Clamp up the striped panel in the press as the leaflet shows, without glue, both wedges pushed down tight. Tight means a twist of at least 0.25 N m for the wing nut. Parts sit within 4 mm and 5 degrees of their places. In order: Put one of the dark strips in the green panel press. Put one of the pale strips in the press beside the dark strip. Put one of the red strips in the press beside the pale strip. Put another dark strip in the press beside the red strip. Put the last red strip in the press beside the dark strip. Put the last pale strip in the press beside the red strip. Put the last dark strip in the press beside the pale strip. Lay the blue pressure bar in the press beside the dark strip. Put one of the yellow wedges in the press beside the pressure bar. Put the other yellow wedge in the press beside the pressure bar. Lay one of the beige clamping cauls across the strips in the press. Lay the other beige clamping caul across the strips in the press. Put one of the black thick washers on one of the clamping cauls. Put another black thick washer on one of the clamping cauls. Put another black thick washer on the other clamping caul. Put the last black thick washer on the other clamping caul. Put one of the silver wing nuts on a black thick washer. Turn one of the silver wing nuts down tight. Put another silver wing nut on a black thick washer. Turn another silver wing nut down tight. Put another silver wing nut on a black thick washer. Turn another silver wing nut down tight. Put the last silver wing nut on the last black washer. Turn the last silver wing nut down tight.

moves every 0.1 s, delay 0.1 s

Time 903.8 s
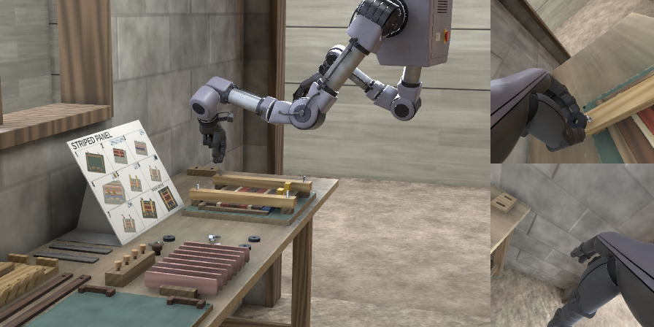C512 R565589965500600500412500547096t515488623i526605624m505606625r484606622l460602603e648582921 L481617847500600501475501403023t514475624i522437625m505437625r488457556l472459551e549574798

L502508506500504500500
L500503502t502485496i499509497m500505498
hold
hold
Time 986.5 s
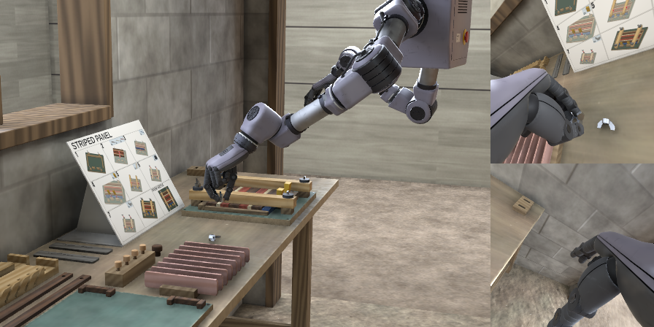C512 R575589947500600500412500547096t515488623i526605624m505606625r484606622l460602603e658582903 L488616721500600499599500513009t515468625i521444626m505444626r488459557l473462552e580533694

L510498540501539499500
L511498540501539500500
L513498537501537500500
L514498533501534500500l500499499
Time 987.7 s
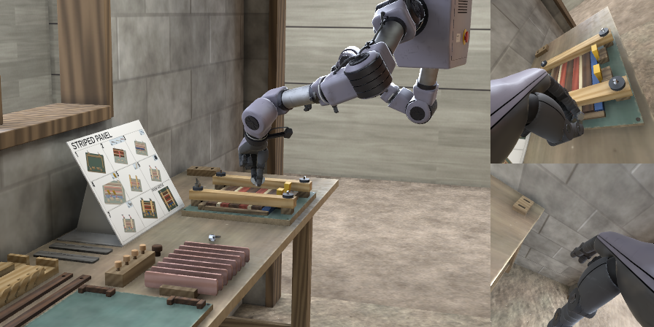C512 R574589947500600500412500547096t515488623i526605624m505606625r484606622l460602603e658582903 L514616764500600500504500400009t515468625i521444626m505444626r488458556l472460551e576537698

L533502528500538500500
L532501528500537500500
L526504523500530499500
L517510516500521499500
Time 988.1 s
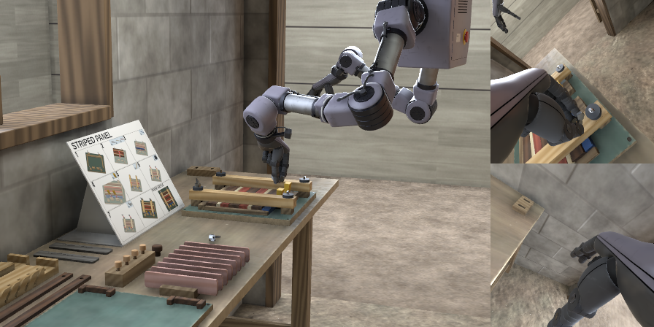C512 R575589947500600500412500547096t515488623i526605624m505606625r484606622l460602603e658582903 L528617776499600500451500413009t515468625i521444626m505444626r488458556l472460551e580557710

L510510508500512499500
hold
Lt501486496
Lt501488497i500506498m500507497
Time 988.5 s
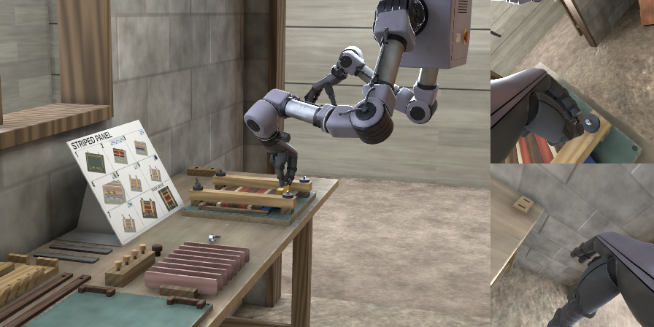C512 R575589947500600500412500547096t515488623i526605624m505606625r484606622l460602603e658582903 L532620779500600500438500421009t515468625i521444626m505444626r488458556l472460551e583568720

L500500501
L503503499
L508506496
L508507496
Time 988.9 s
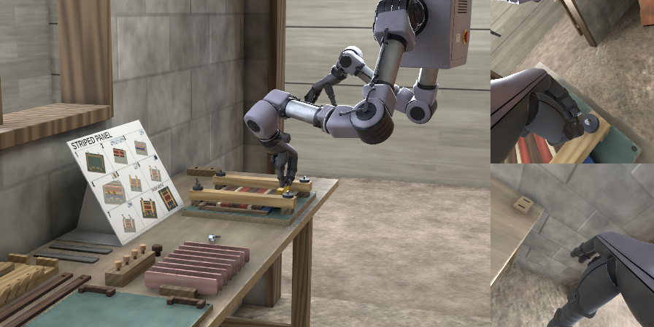C512 R574589947500600500412500547096t515488623i526605624m505606625r484606622l460602603e658582903 L533621779500600500438500421010t515469625i521444626m505444626r488458556l472460551e583568720

L504505498
L501504500
L500503500
L500503500
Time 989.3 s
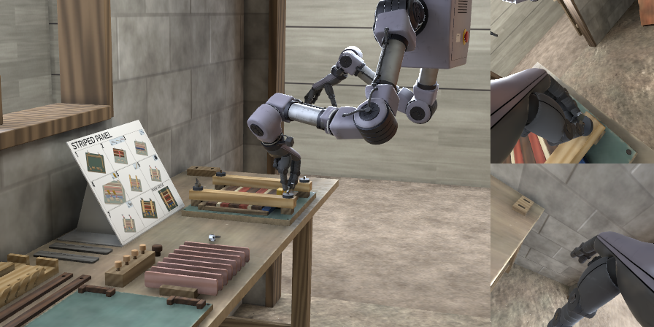C512 R574589947500600500412500547096t515488623i526605624m505606625r484606622l460602603e658582903 L535623778500600500438500421010t515469625i521444626m505444626r488458556l472460551e585568719

L499503500
L499503500
L500502500
hold
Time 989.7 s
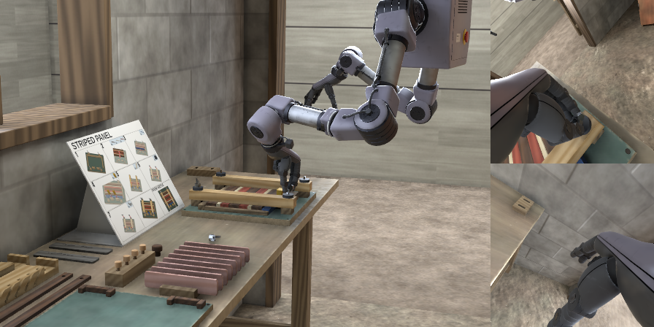C512 R575589947500600500412500547096t515488623i526605624m505606625r484606622l460602603e658582903 L535624778500600500438500421010t515469625i521444626m505444626r488458556l472460551e585569720

L500501500
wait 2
L500501501
L500502501
hold
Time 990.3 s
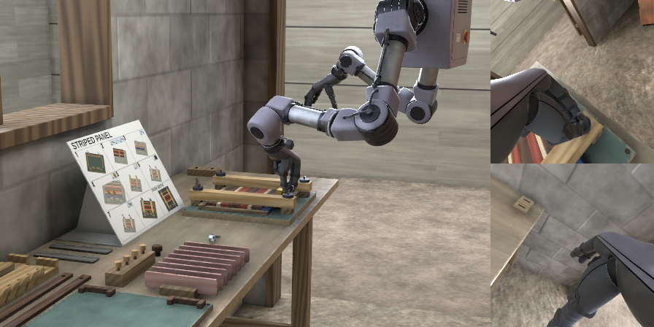C512 R574589946500600500412500547096t515488623i526605624m505606625r484606622l460602603e658582903 L535625778500600500438500421010t515469625i521444626m505444626r488458556l472460551e586569720

Lt501485495i499507497m500508496
Lt501483495
Li499508497m500509496
Lt501487496i500506498m500506497
Lt500496499i500502499m500502499
Lt500501500i500499500m500499500
hold
Lt500501500i500499500m500499500
Li500499500m500499500
Lt500503500i500497500m500497500
Lt500505499i501491500m500492500r500501503l500501502
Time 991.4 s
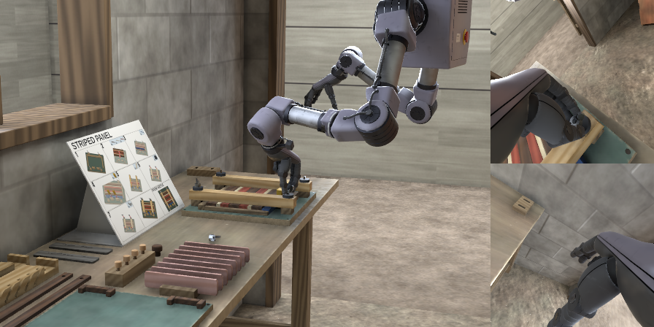C512 R575589947500600500412500547096t515488623i526605624m505606625r484606622l460602603e658582903 L535625778500600500439500421014t515472625i521443625m505442625r488458556l472460551e586569720

Lt500508499i501489500m500489500r500501505l500501504
Lt500508499i501487500m500488500r500501505l500501504
Li501491500m500491500r500501506l500501505
Lt500502500r500501505l500501504
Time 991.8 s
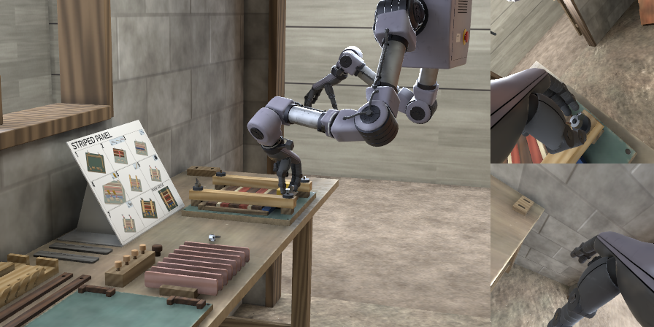C512 R575589947500600500412500547096t515488623i526605624m505606625r484606622l460602603e658582903 L535625778500600500438500421034t515480624i523430625m505430625r488459561l473461555e586569720

Lt500499500r500501504l500501504
hold
hold
L500498504
L500496508499500501500
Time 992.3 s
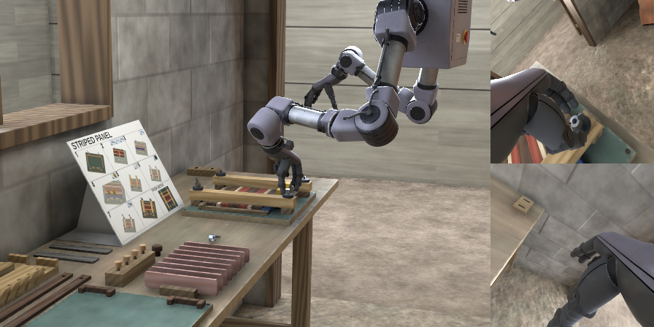C512 R575589947500600500412500547096t515488623i526605624m505606625r484606622l460602603e658582903 L535625778500600500438500421038t515480624i523427625m505427625r489460566l473462559e586569720

L498497509
L496499508500499500500
L496499512500496500500
L497500518500493500500
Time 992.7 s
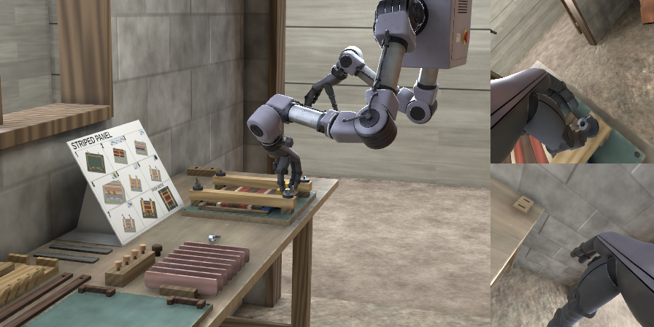C512 R575589947500600500412500547096t515488623i526605624m505606625r484606622l460602603e658582903 L534624781500600500439500421038t515480624i523427625m505427625r489460566l473462559e586572724

L505501518500492500500
L512500515500492500500t500499500
L518500507500492500500t501497500
L519500500501492500500t501495500
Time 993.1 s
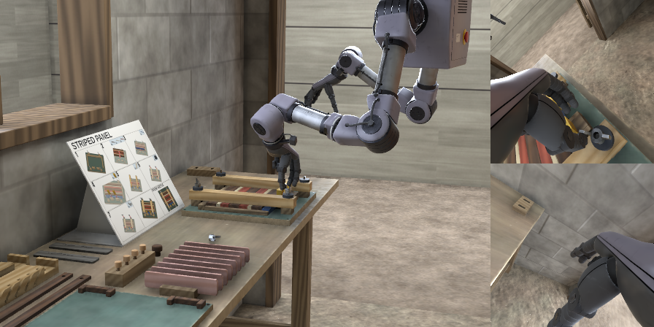C512 R574589946500600500412500547096t515488623i526605624m505606625r484606622l460602603e658582903 L535624788500600499448499414041t514483624i523427625m505427625r489460566l473462559e589576729

L516501490501491500500t502494500
L511501484500491500500t503494500
L503501480500492499500t504497500
L495501480500491499500
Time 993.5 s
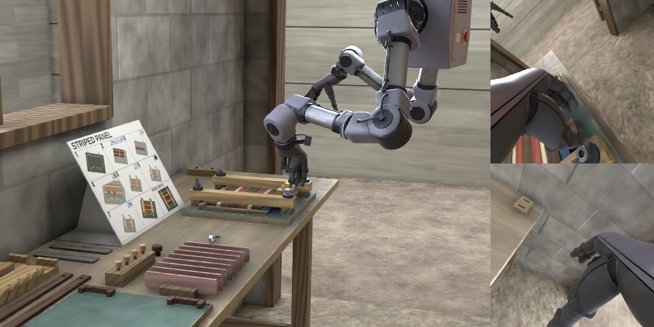C512 R574589947500600500412500547096t515488623i526605624m505606625r484606622l460602603e658582903 L541624786499600500459499409034t513476624i523427625m505427625r489460566l473462559e595570719

L486501483500491500500t503504500
L481501490500492500500t501506501
L478501498500491500500t500507501
L479500507500491500500t498507501
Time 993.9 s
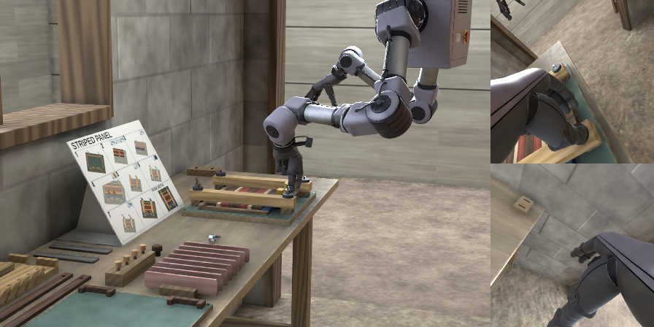C512 R575589947500600500412500547096t515488623i526605624m505606625r484606622l460602603e658582903 L537624779500600499471499404033t518475624i523427625m505427625r489460566l473462559e591562711

L483500515500492501500t497506500
L490500520500492501500t495504500
L499500520500492500500t495500500
L508500518500492500500t496497500
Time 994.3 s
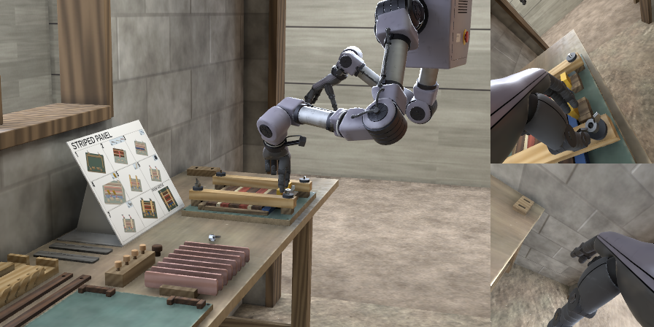C512 R574589946500600500412500547096t515488623i526605624m505606625r484606622l460602603e658582903 L530624784500600499484499401043t517485625i523427625m505427625r489460566l473462559e591569718

L515500513500491501500t498494499
L519500506501491500500t500491499
L519500497501492500500t502490499
L516501488500492500500t505492500
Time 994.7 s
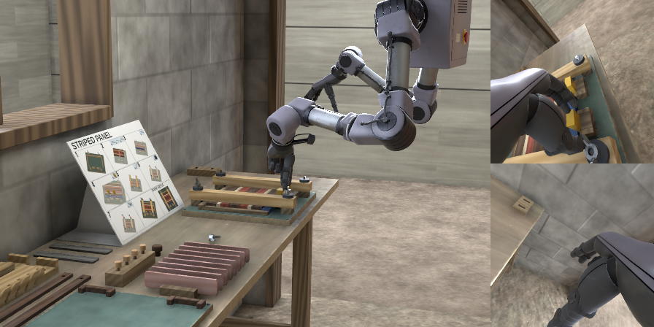C512 R574589947500600500412500547096t515488623i526605624m505606625r484606622l460602603e658582903 L535624789500600500497500400043t510485624i523427625m505427625r489460566l473462559e598572721

L510502482500491500500t505496500
L502502478500491500500t505500501
L492501480500491500500t504504501
L485501484500492500500t502506501
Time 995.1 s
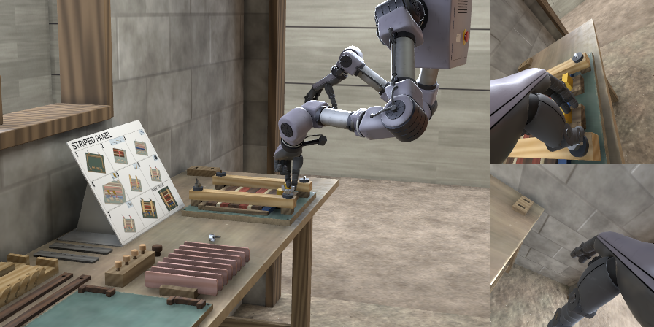C512 R575589947500600500412500547096t515488623i526605624m505606625r484606622l460602603e658582903 L538624783500600500510500400031t515473623i523427625m505427625r489460566l473462559e601563710

L480501492500492500500t500507501
L478500500500492500500t498507501
L481500509500492500500t496506500
L485500515500491500500t495503500
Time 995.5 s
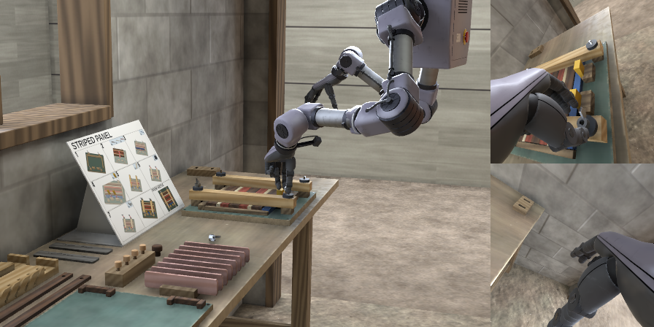C512 R575589946500600500412500547096t515488623i526605624m505606625r484606622l460602603e658582903 L531625780500600500522500403037t519479625i523427625m505427625r489460566l473462559e597561708

L493500519500491501500
L502499520500492501500t496496499
L510499517500492500500t498494499
L516500511500492500500t500492499
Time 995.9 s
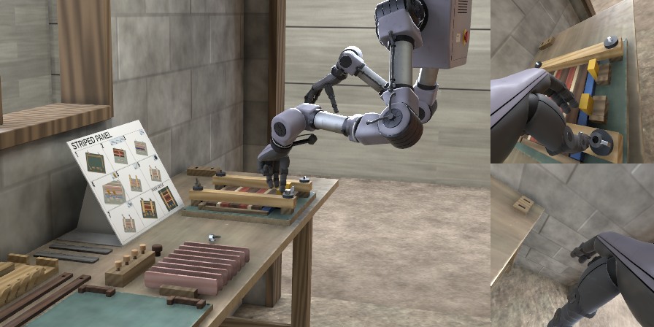C512 R574589946500600500412500547096t515488623i526605624m505606625r484606622l460602603e658582903 L527625786500600500535500406045t513487625i523427625m505427625r489460566l473462559e602572719

L519501502500491500500t503492500
L519501494500491500500t505493500
L516501486500491500500t507495500
L509502480500491500500t506501501
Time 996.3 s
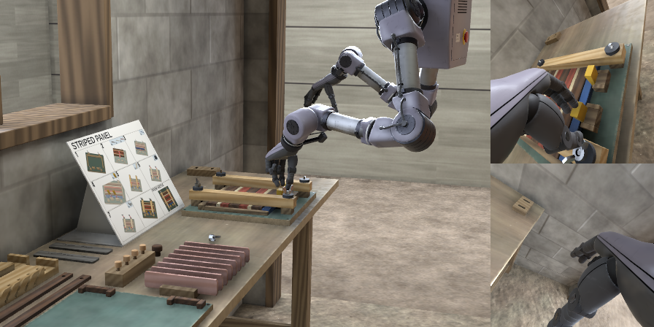C512 R574589947500600500412500547096t515488623i526605624m505606625r484606622l460602603e658582903 L533624788500600500546500411034t511476624i523427625m505427625r489460566l473462559e611573722

L499501478500492499500t504504501
L491501480500492500500t502506501
L484501487500491500500t500507501
L482501495500492500500t497507501
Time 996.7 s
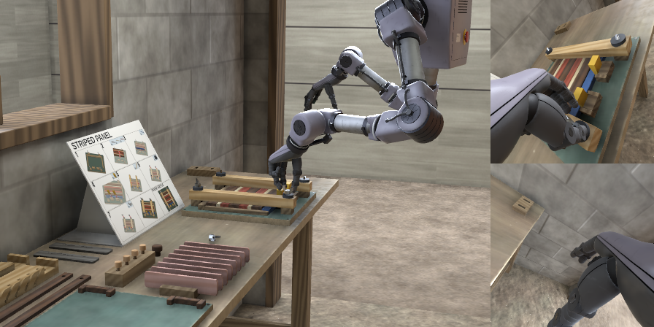C512 R574589947500600500412500547096t515488623i526605624m505606625r484606622l460602603e658582903 L533625780500600500557500418033t519475624i523427625m505427625r489460566l473462559e611565712

L487500499
L495499500499499501500t494502500
Lt495499499
L499500501500500500500t495497499
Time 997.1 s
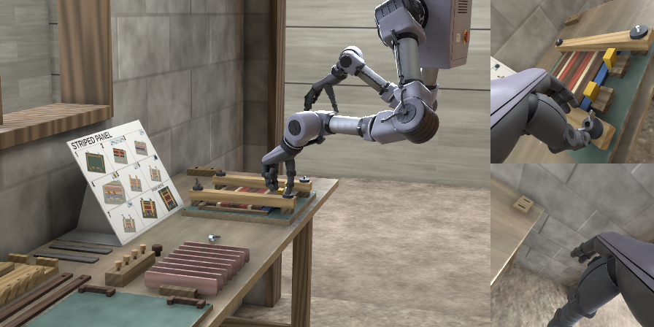C512 R575589947500600500412500547096t515488623i526605624m505606625r484606622l460602603e658582903 L529625778500600500564499423042t518484625i523427625m505427625r489460566l473462559e609566713

hold
Lt497495499
hold
Lt498495500
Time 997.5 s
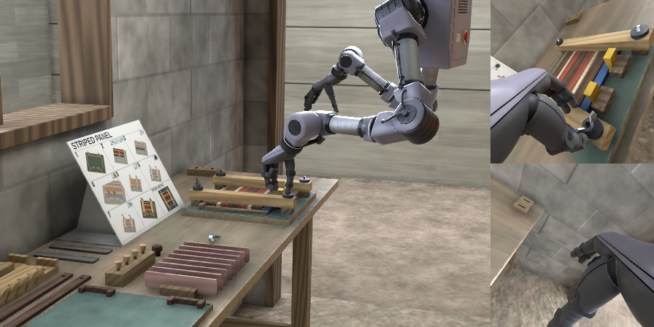C512 R575589947500600500412500547096t515488623i526605624m505606625r484606622l460602603e658582903 L528625778500600500564499423041t514483624i523427625m505427625r489460566l473462559e609567713

L498499501500499500500t499495500
L491499504500496500500t499495500
L485500509500493500500t500495499
L488500515500492500500t500494499
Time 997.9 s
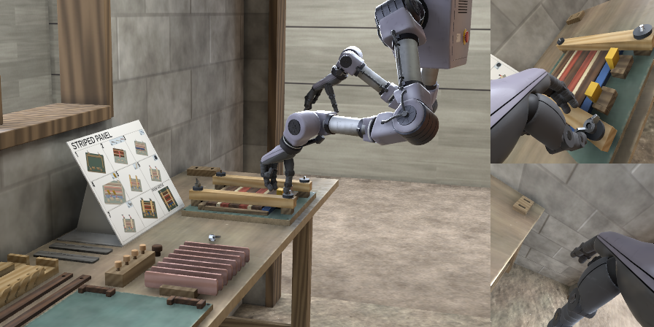C512 R575589946500600500412500547096t515488623i526605624m505606625r484606622l460602603e658582903 L527625779501600500566499425040t514482625i523427625m505427625r489460566l473462559e609568715

L496500519500492500500
L506500518500492500500t502494500
L513500514500491500500
L518500506500491500500t504497500
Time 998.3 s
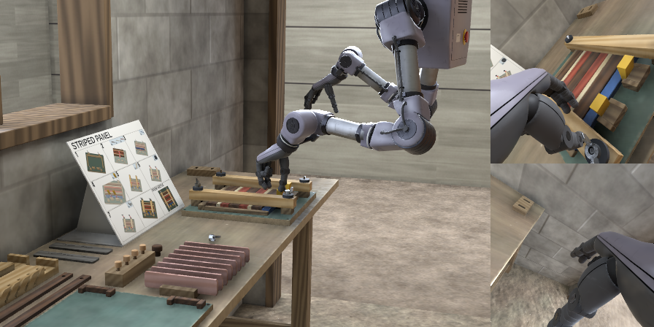C512 R574589947500600500412500547096t515488623i526605624m505606625r484606622l460602603e658582903 L525625785501600500574499433037t512479624i523427625m505427625r489460566l473462559e613578729

L520501498500491500500
L518502489500491500500t504503500
L513502482500491500500t503505501
L505501478500491500500t502507501
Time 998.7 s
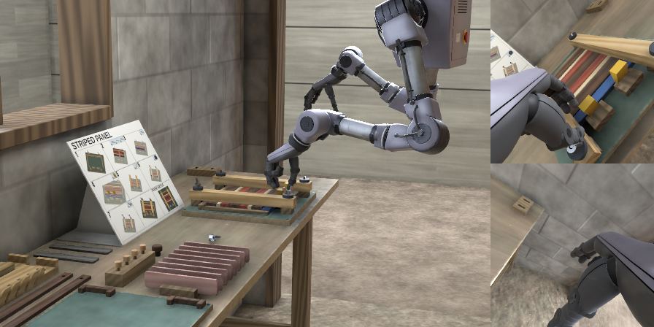C512 R575589947500600500412500547096t515488623i526605624m505606625r484606622l460602603e658582903 L532625785500600500582500443031t515473623i523427625m505427625r489460566l473462559e623578734

L496501478500492500500t500508501
L487501482500492500500t498507501
L481500488499491500500t496506500
L480500497499492500500
